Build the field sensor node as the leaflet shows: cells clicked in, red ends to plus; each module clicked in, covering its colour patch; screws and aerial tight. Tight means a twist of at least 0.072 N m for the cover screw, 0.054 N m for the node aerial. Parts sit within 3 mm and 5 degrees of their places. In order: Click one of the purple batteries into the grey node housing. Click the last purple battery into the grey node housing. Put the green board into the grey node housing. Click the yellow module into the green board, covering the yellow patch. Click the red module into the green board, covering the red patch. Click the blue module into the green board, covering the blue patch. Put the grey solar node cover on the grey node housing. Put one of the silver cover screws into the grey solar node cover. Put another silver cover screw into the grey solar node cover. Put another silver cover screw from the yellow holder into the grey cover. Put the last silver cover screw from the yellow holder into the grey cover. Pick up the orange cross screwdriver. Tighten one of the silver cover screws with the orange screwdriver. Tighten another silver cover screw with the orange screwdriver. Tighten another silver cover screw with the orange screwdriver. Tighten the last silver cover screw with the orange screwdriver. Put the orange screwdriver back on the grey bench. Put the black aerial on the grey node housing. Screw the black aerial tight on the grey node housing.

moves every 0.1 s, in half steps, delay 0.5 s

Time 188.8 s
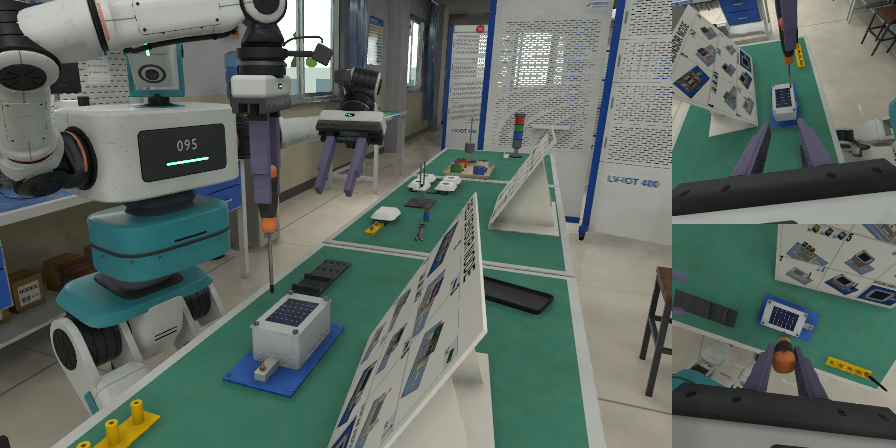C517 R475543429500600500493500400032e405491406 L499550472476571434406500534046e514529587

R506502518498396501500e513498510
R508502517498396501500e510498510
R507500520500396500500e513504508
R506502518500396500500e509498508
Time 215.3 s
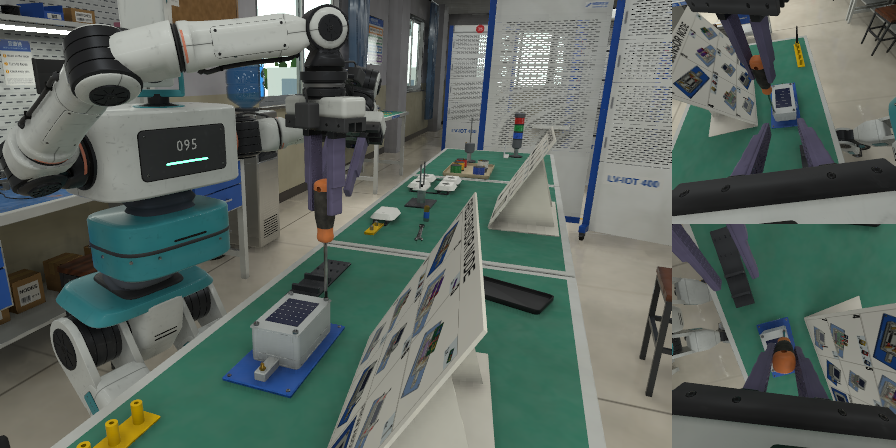C517 R496550439500600500562499422032e424496419 L498550472476571434406500534046e514529587

R501508502502616499500e495482514
R501508502500614500500e497480520
R504508502501614502500e499484518
R503508500500616500500e499484518
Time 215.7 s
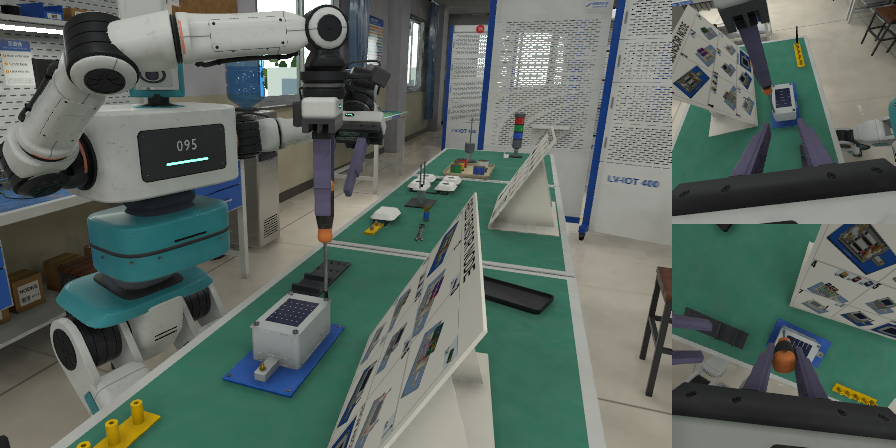C517 R496550439500600499479499402032e423492422 L498550472476571434406500534046e514529587

R501508502500616500500e497484520
R503508500500616500500e497486522
R503508500500616500500e501492514
R503508500500614500500e502496509
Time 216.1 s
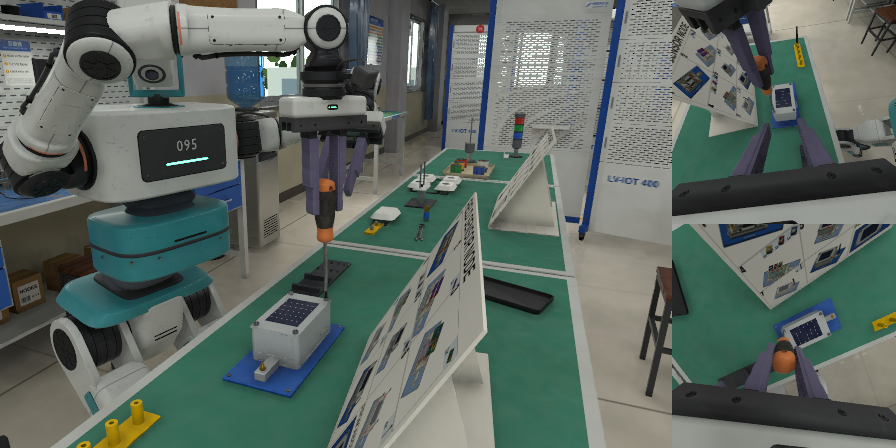C517 R496550439500600500411500454032e422488425 L498550472476571434406500534046e514529587

R502508499500610500500
R502508499500588500500
R500508500500564500500
R500510500500554500500e500490520
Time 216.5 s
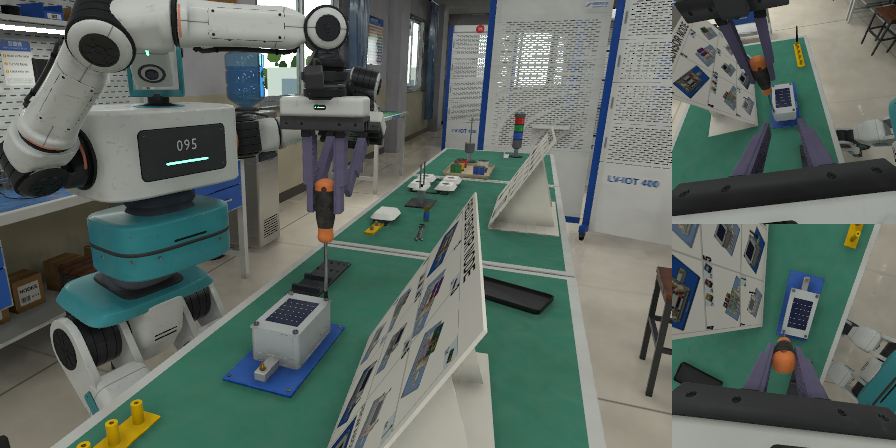C517 R496550439500600500408500540032e421485429 L498550472476571434406500534046e514529587

R500510500501552502500e501476557
R500510500501540502500e503476570
Re504490542
R501510502498504501500
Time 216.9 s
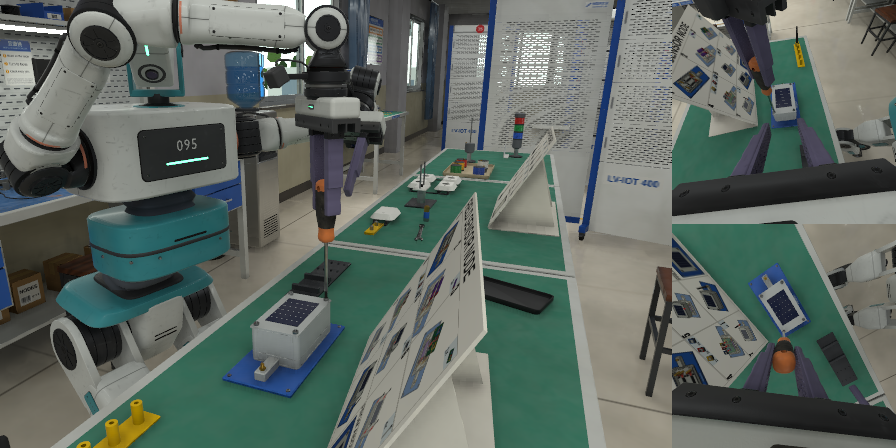C517 R496550439500600500459501591032e421483432 L499550472476571434406500534046e514529587

hold
hold
R500500500
R500494500500492500500
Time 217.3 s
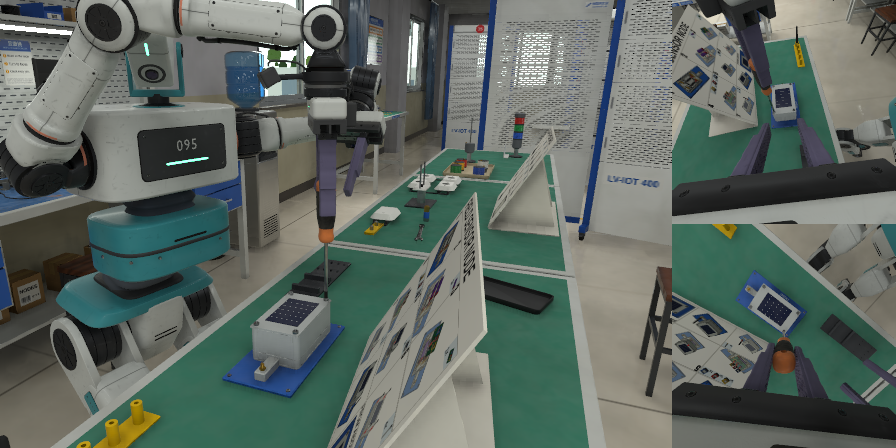C517 R496550439501600500490500600032e421479442 L498550472476571434406500534046e514529587

R498492501500450500500e498510461
R498494501500406500500e499526430
R500498497500388500500
R500500500500386500500
R500500503500386500500
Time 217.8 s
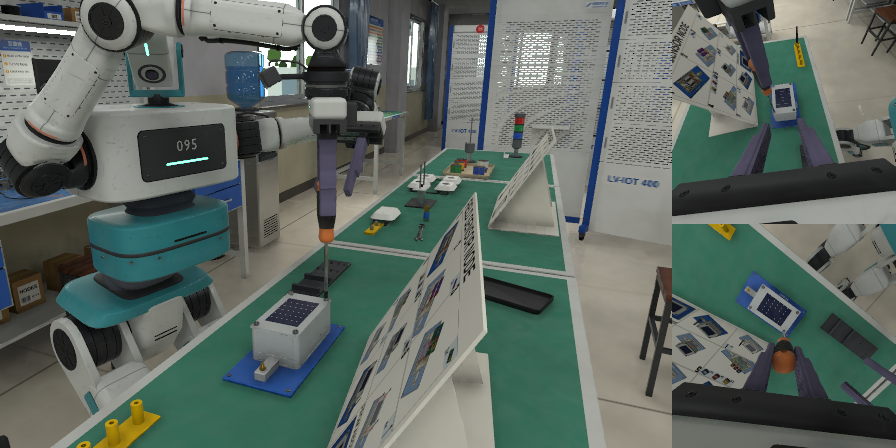C517 R496550439500600500491500600032e421479444 L499550472476571434406500534046e514529587

R498500501500384500500
R500500500500384500500
R497500500500386500500
R497500500500386500500
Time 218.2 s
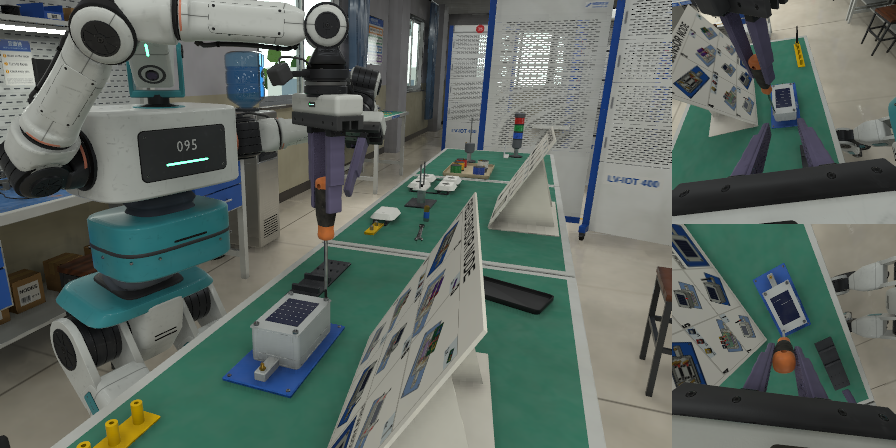C517 R496550439500600500436500577032e421483433 L499550471476571434406500534046e514529587

R499500498500384500500
R500500500500384500500e503508490
R500500500500384500500
R500500500499384498500
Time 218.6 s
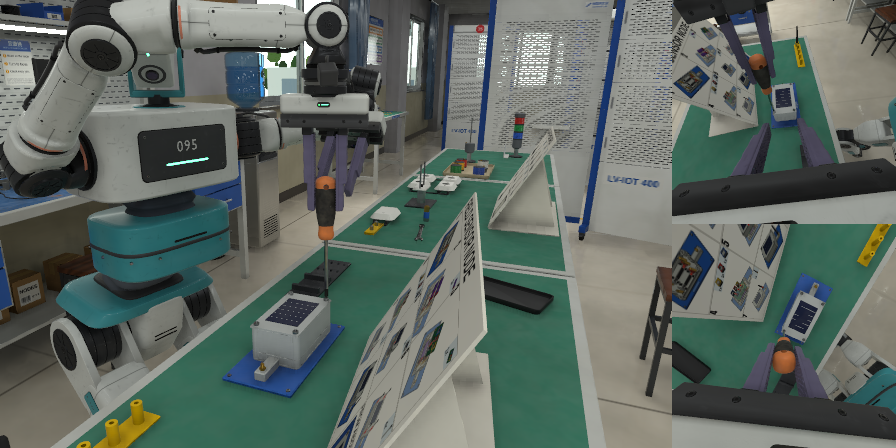C517 R496550439500600500400500498032e422486428 L499550472476571434406500534046e514529587

R499500498499384498500
R500500497500386500500e504514492
R502500499498386501500
R500500500498384501500
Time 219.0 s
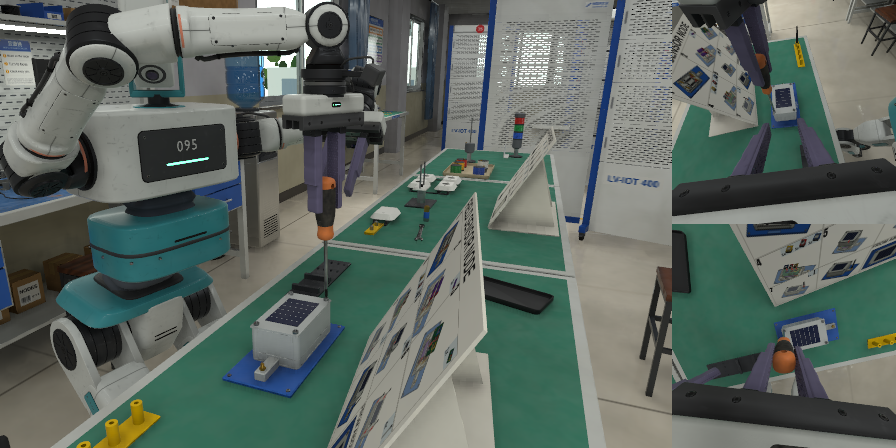C517 R496550439500600500439500421032e422490424 L499550472476571434406500534046e514529587

R500500500500384500500
R502500499500384500500
R502500499498384501500
R500500500498384501500e506510498
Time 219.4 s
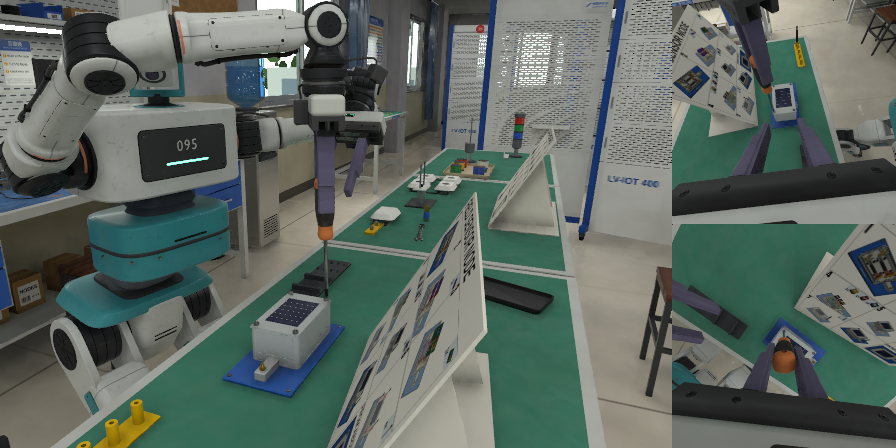C517 R496549439501600500523500403032e423493421 L499550472476571434406500534046e514529587

R501500502500392500500
R500506500500434500500
R500512500500486500500
R500510500500546500500
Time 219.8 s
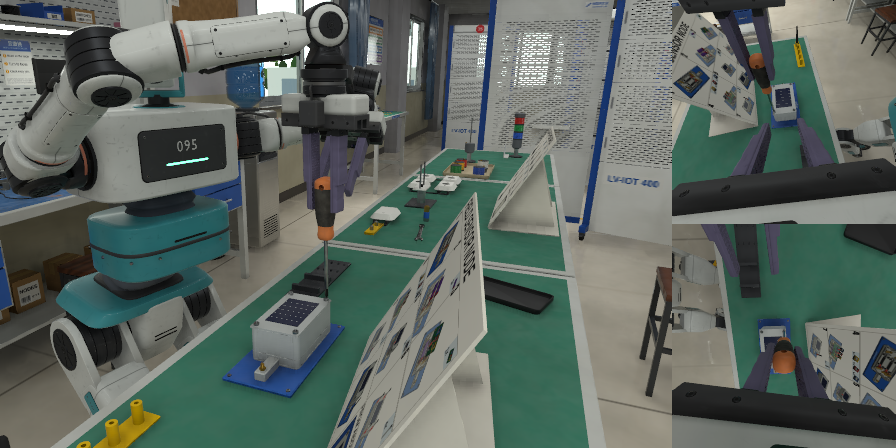C517 R496550439501600500590499457032e425497419 L499550472476571434406500534046e514529587

R500508500501594502500
R500508500501614502500
R498506501500618500500e492482506
R498506501500618500500
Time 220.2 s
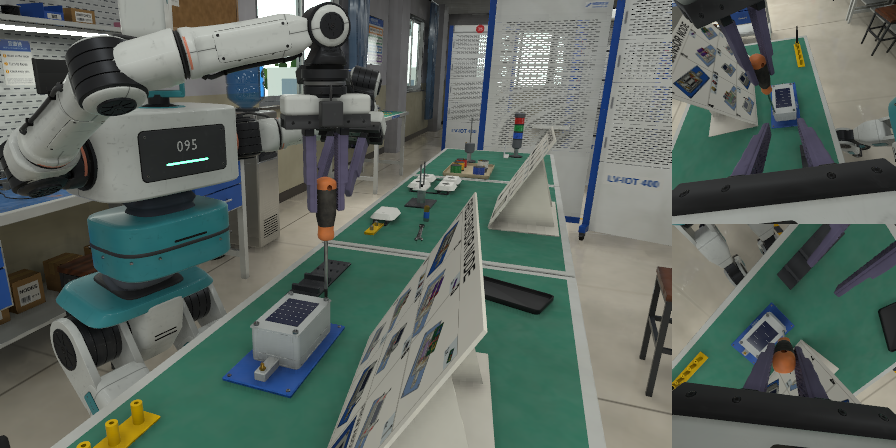C517 R496550439500600500596500528032e426500418 L499550472476571434406500534046e514529587

R498506501502618499500
R500506503500618500500
R501506502501618502500e492482513
R501508502502618499500
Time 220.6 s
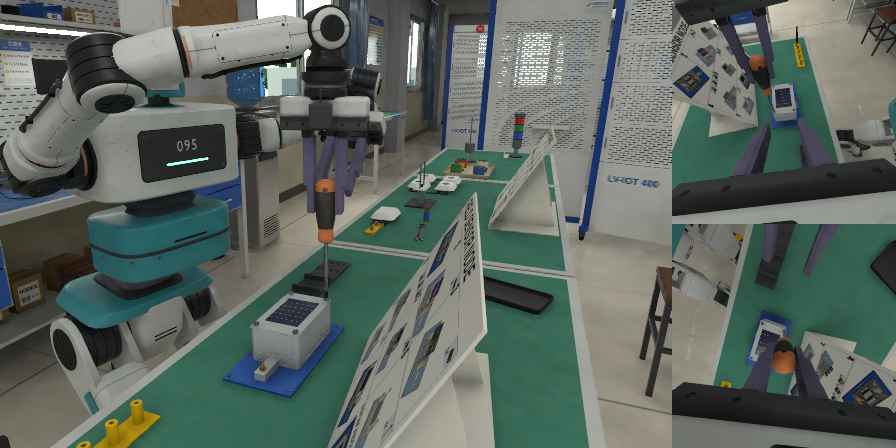C517 R496551439500600500596500471032e425498419 L499550472476571434406500534046e514529587

R500508503500618500500
R502508503500616500500
R501508502500618500500
R501508502500618500500
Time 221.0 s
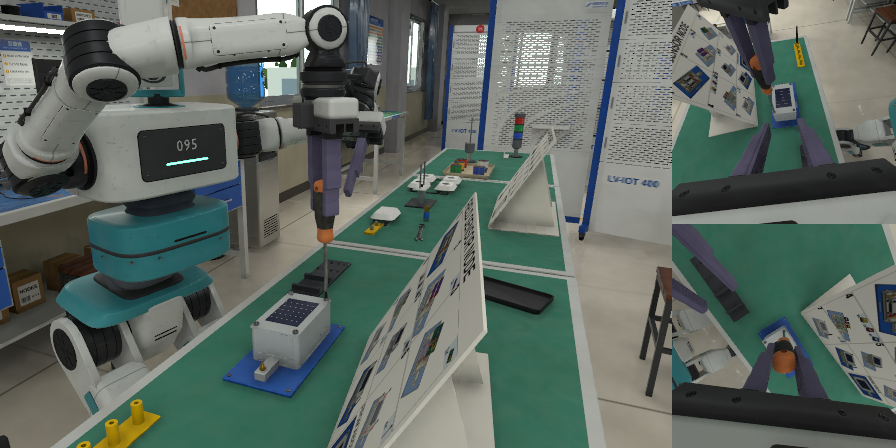C517 R496551439500600499538499407032e424494420 L498550472476571434406500534046e514529587

R503508500500618500500
R503508500500618500500
R503508500500618500500
R503508500500618500500
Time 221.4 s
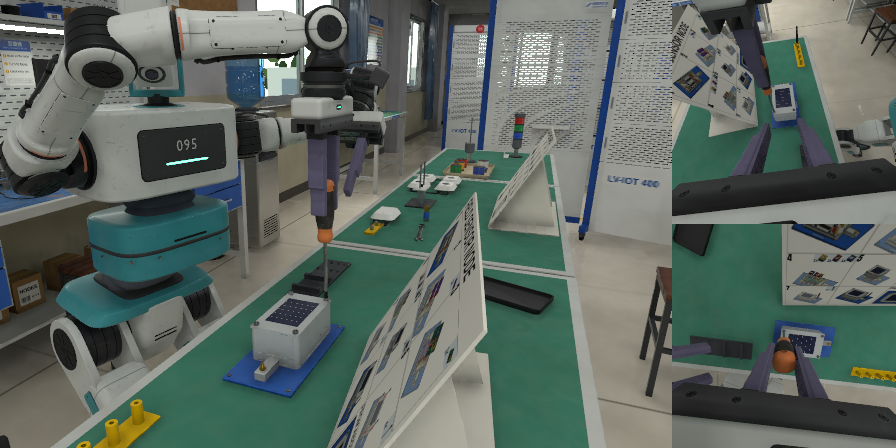C517 R496551439500600499452500413032e423490423 L498550472476571434406500534046e514529587

R503508500500618500500
R502508499500618500500
R502508499500612500500
R502508499500590500500e498486524
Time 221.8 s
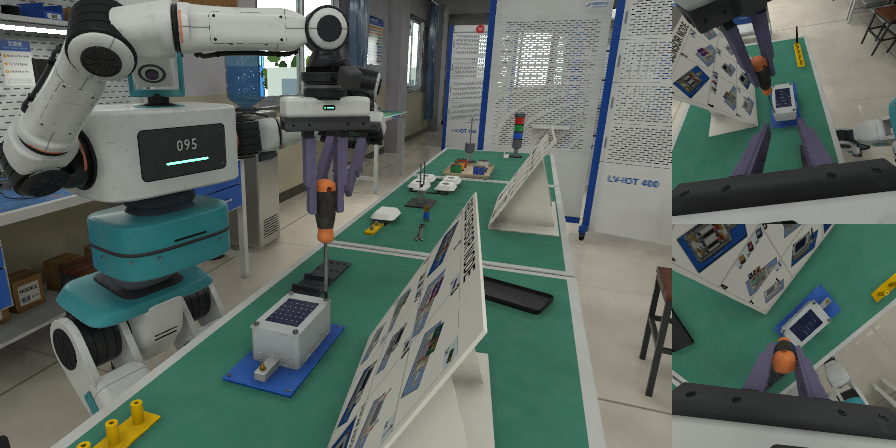C517 R496551439500600500401500483032e422487427 L499550472476571434406500534046e514529587

R500508500500568500500
R500508500500558500500e499488526
R500510500500554503500e501482554
R500508500500540503500e505484556
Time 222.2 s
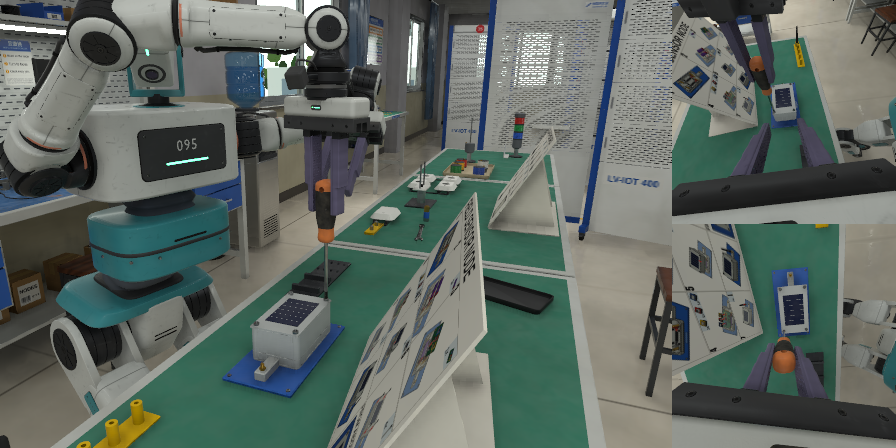C517 R496551439500600500425500567032e421484431 L499550472476571434406500534046e514529587

R501508502498518501500e503492530
Re501498512
R500508500
hold
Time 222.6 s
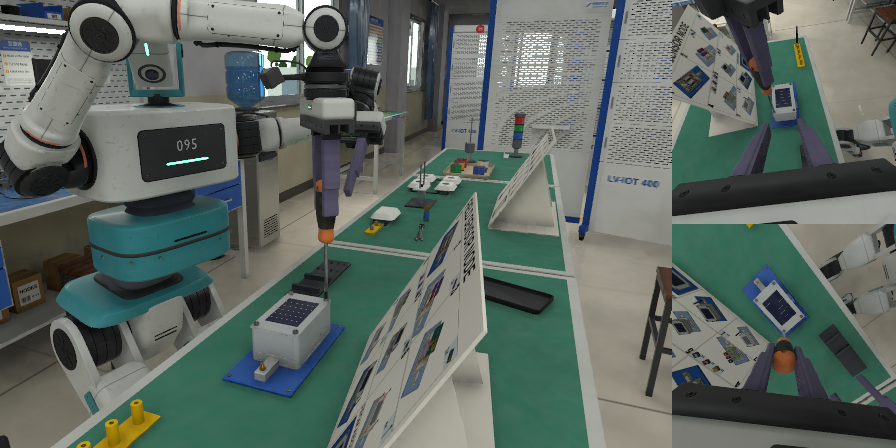C517 R496551439501600500474500596032e421481436 L498550472476571434406500534046e514529587

R500502500
R500496500500500500500
R498494501500464500500e497508470
R498494501500416500500e498522438
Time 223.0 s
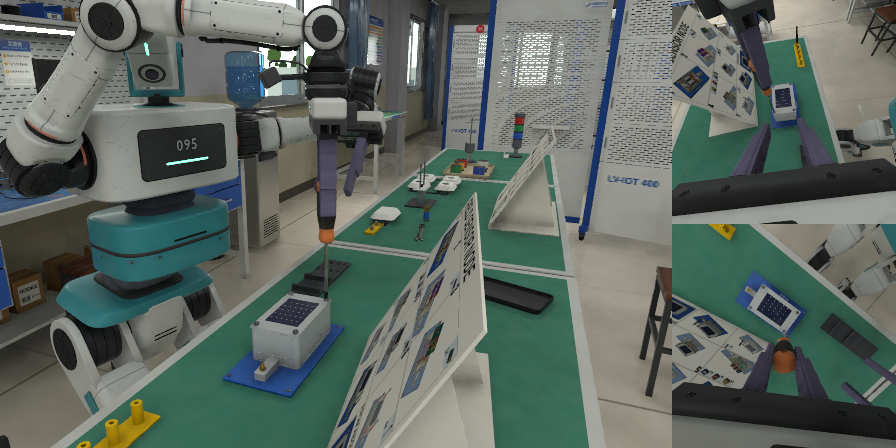C517 R496551439500600500491500600032e421479443 L498550472476571434406500534046e514529587

R499498498500392500500e501526439
R500498500500386500500
R500500503500386500500
R498500501500386500500
R499500498500384500500
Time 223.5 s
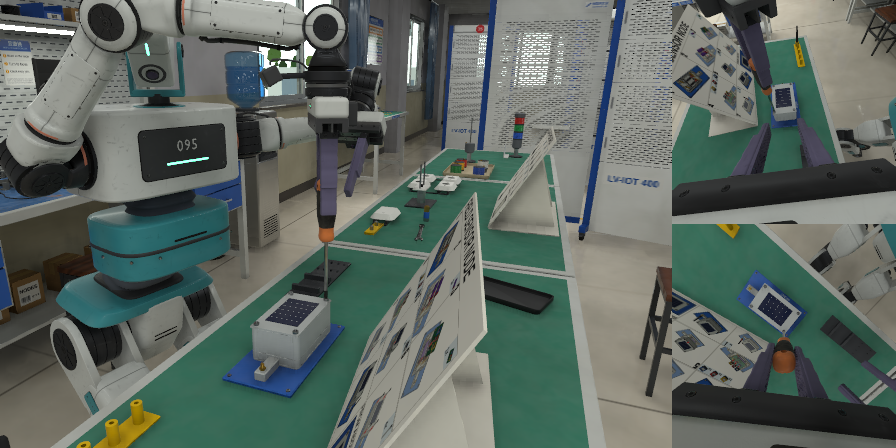C517 R496550439500600499479501598032e421479441 L499550472476571434406500534046e514529587

R500500500500384500500
R498500501500386500500
R499500498500386500500
R499500498500384500500e501508492
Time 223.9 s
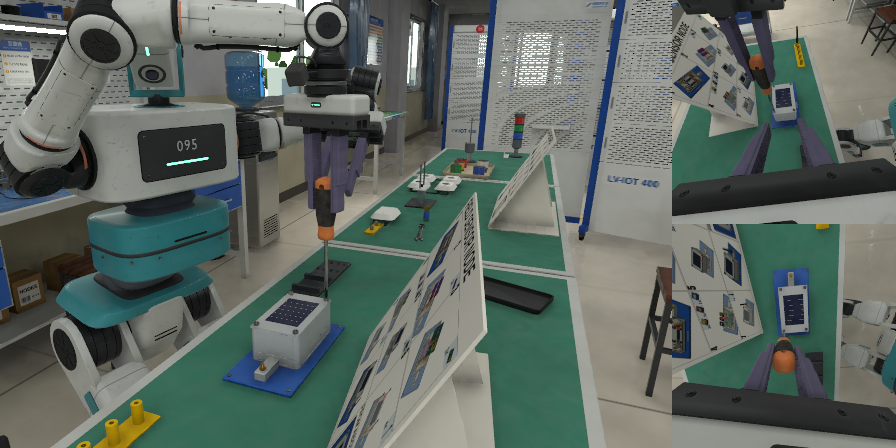C517 R496550439500600500412500548032e421484431 L499550472476571434406500534046e514529587

R500500500500384500500
R500500500499384498500
R499500498499384498500
R499500498500384500500e506512491
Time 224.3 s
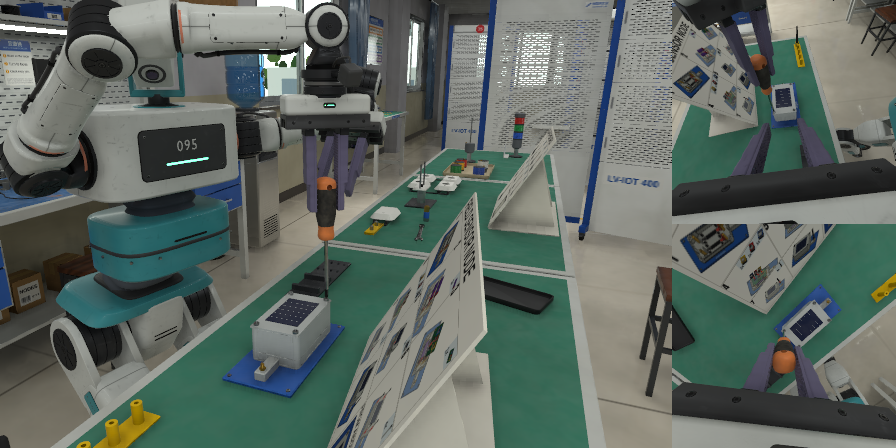C517 R496550439500600500408500462032e422488425 L499550472476571434406500534046e514529587

R502500499498384501500
R502500499498384501500
R502500499500386500500
R500498500500386500500
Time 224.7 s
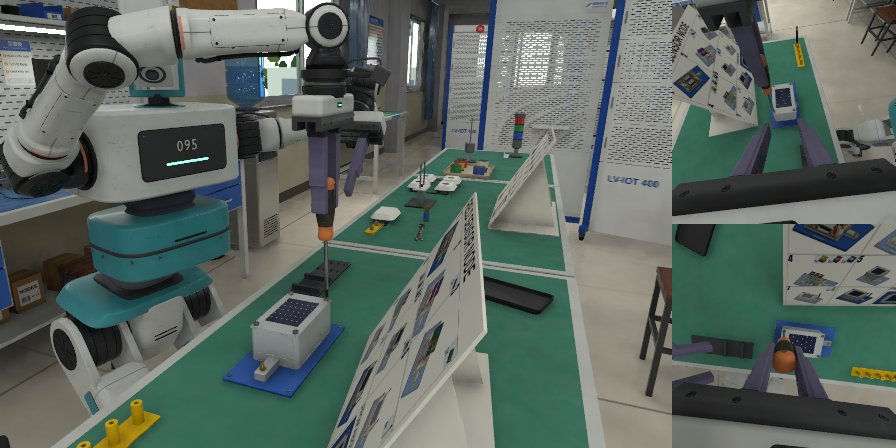C517 R496550439500600500472500404032e423491423 L499550472476571434406500534046e514529587

R500500500500384500500
R500500500498384501500
R502500499498386501500e507508500
R501506502500420500500
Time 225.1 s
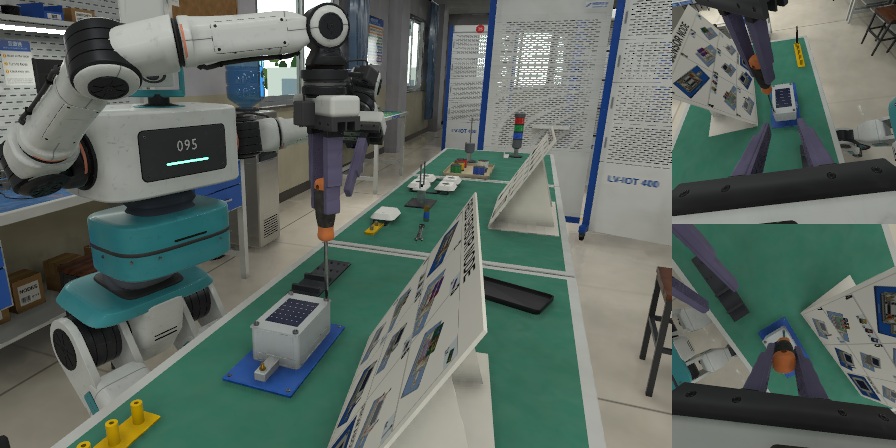C517 R496550439500600500558500418032e424495420 L499550472476571434406500534046e514529587

R500512500500468500500
R500510500500528500500
R500510500501584502500
R500510500501610502500
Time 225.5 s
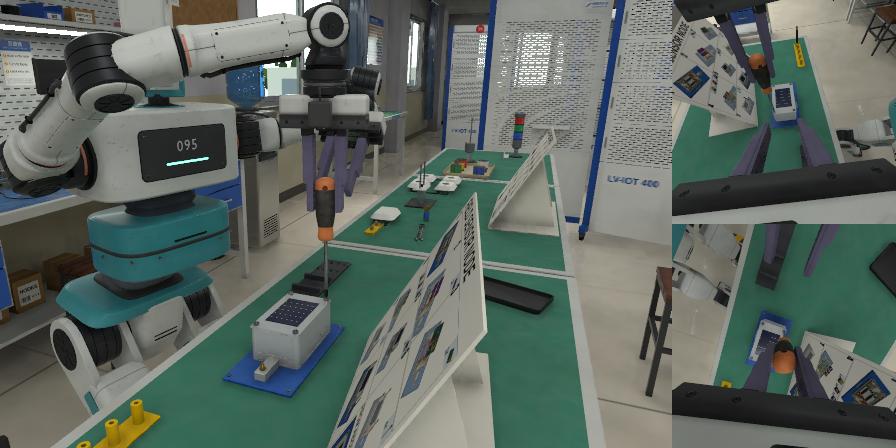C517 R496550439500600500600500494032e425499418 L499550472476571434406500534046e514529587

R498508501500616500500
R498508501500618500500e492482509
R498508501501618502500e490482510
R501508502501618502500
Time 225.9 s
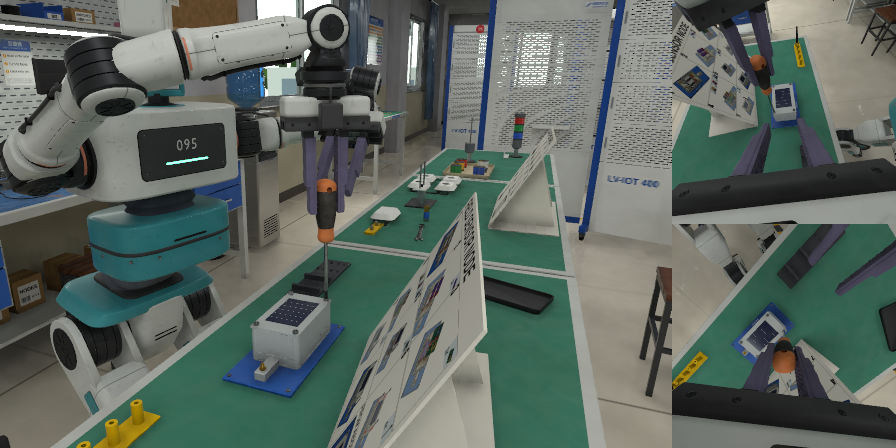C517 R496550439501600500598499519032e425499418 L498550472476571434406500534046e514529587

R500508503500618500500
R500508503500618500500
R501508502502618499500
R501508502502618499500
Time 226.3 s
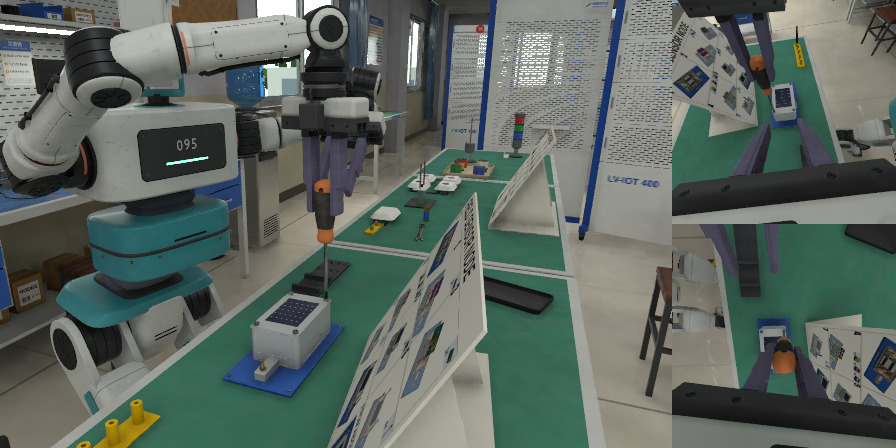C517 R496551439500600499579499438032e424496419 L498550472476571434406500534046e514529587

R501508502500618500500
R502508503500618500500
R503508500500618500500
R503508500500618500500
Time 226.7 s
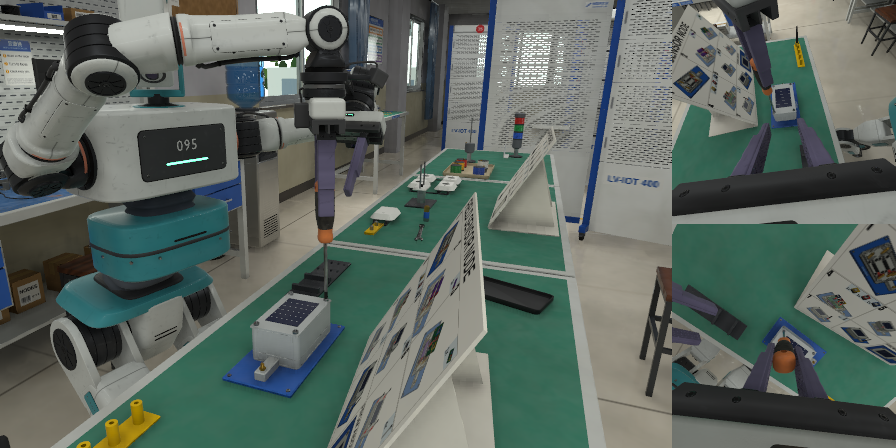C517 R496551439500600499501499400032e423493422 L498550472476571434406500534046e514529587

R503508500500618500500
R503508500500618500500e497482522
R503508500500618500500e495482524
R503508500500618500500e497482525
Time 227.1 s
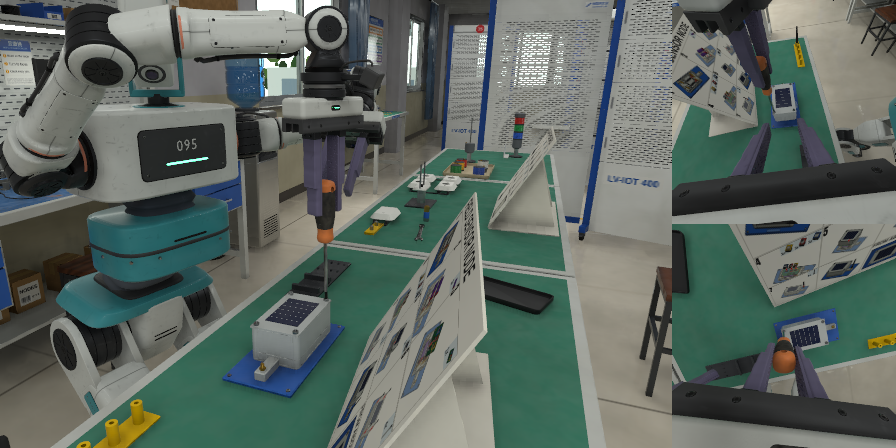C517 R496551439500600500422500437032e422490424 L499550472476571434406500534046e514529587

R502508499500618500500
R502508499500600500500
R500508500500574500500
R500510500500558500500
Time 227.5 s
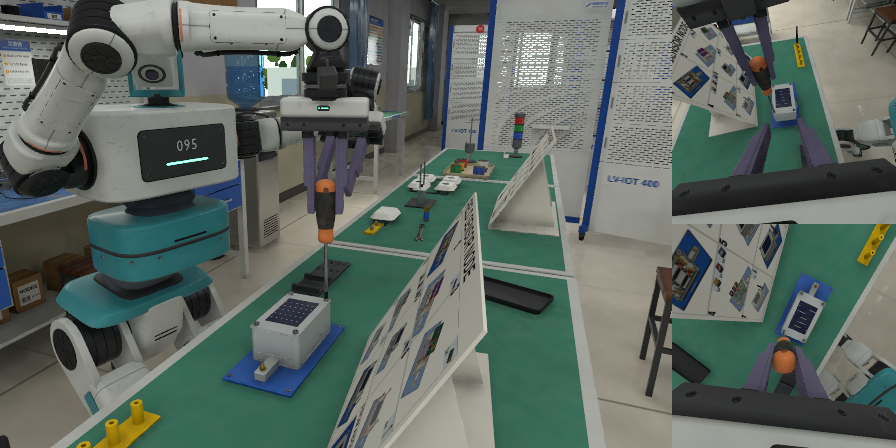C517 R496551439500600500402500521032e422486428 L498550472476571434406500534046e514529587

R500510500500554500500e503482543
R500510500500544503500e502478566
R501510502498524501500e504490545
Re502498516
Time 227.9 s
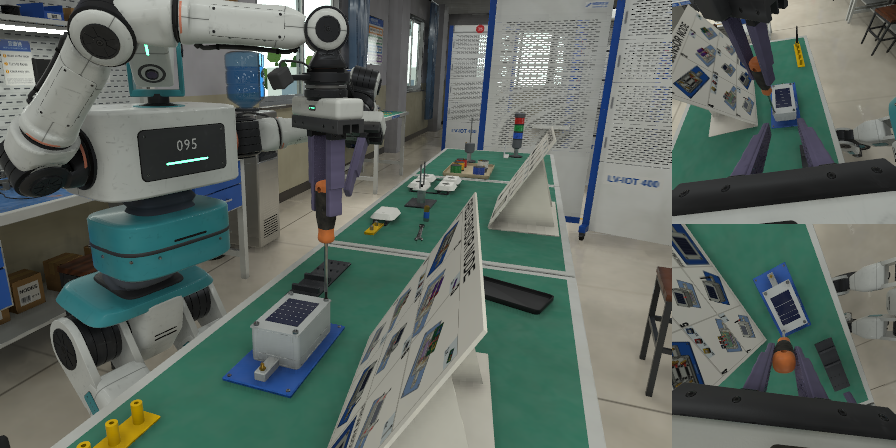C517 R496551439500600500450500587032e421483433 L498550472476571434406500534046e514529587

hold
hold
R500502500
R500496500501494502500
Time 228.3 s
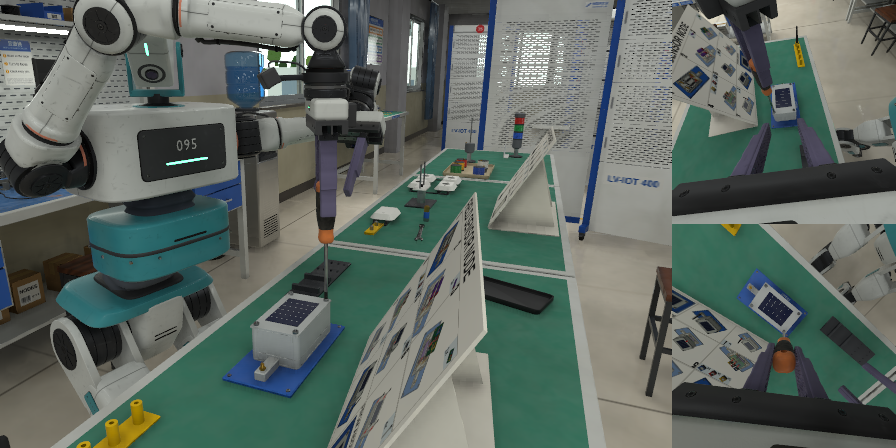C517 R496551439501600500487500599032e421479441 L498550472476571434406500534046e514529587

R500494500501452502500e498512461
R498496501500406500500e498524431
R499498498500388500500
R500498500500386500500
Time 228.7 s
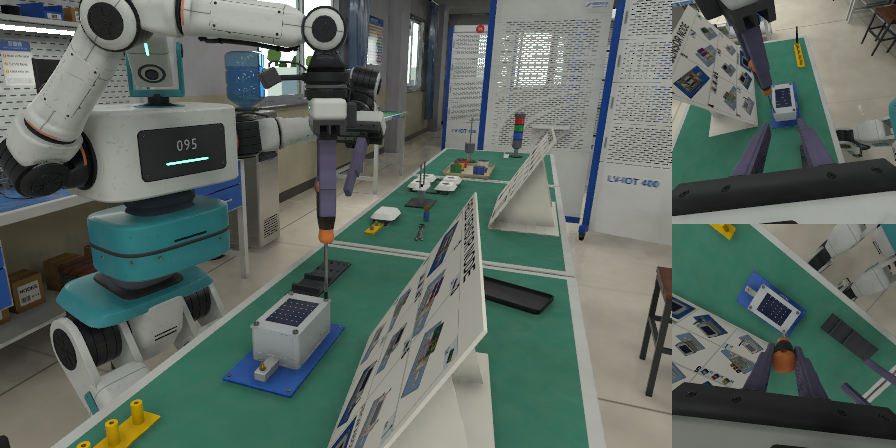C517 R496551439500600499490501600032e421479443 L498550472476571434406500534046e514529587

R500498503500386500500
R498500501500386500500
R499502498500384500500
R499500498500384500500
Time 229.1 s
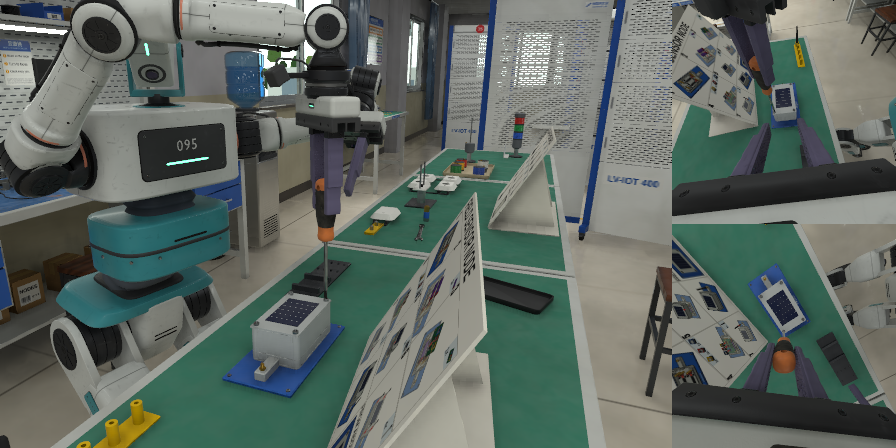C517 R496550439500600500445500583032e421481436 L499550472476571434406500534046e514529587

R498500501500384500500
R498500501500384500500
R499500498500386500500e502510489
R499500498500386500500
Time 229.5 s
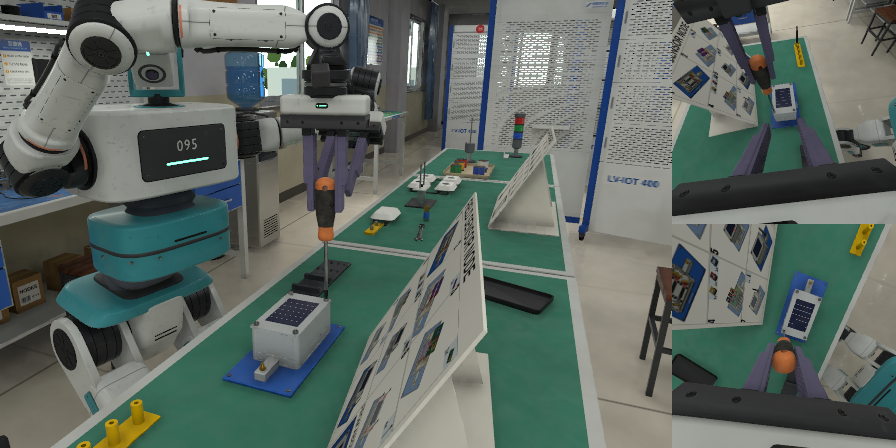C517 R496550439500600500400500510032e422485429 L499550472476571434406500534046e514529587

R500500500500384500500
R500500497500384500500e503514490
R500500497500384500500
R500498500500384500500
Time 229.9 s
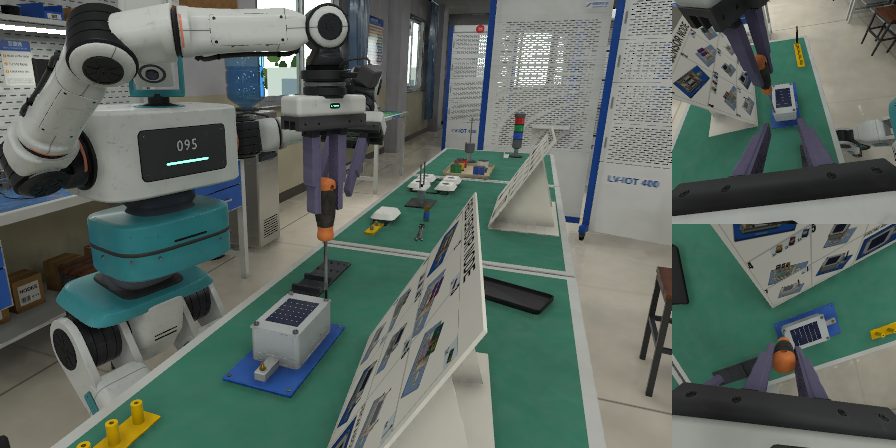C517 R496550439500600500430500428032e422490424 L499550472476571434406500534046e514529587

R502500499500384500500
R502500499500384500500
R500500500500386500500
R500500500498386501500e502510496
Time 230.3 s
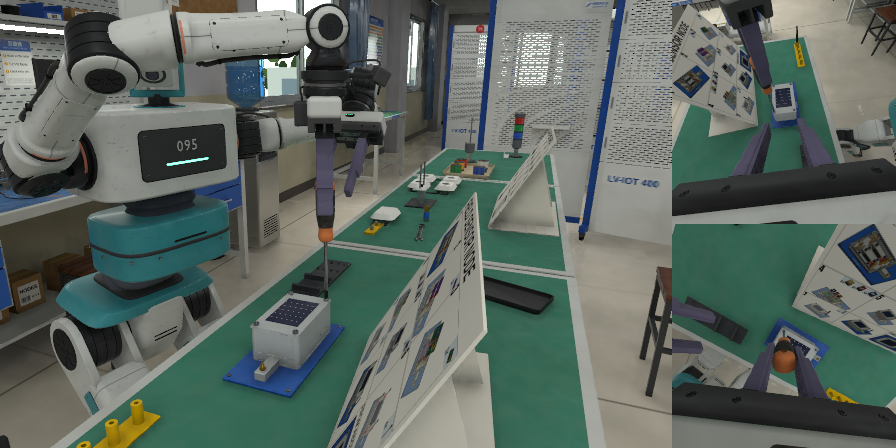C517 R496550439500600500512500401032e423492422 L499550472476571434406500534046e514529587

R502500499498384501500
R503500500500392500500
R500508500500434500500
R500512500500484500500
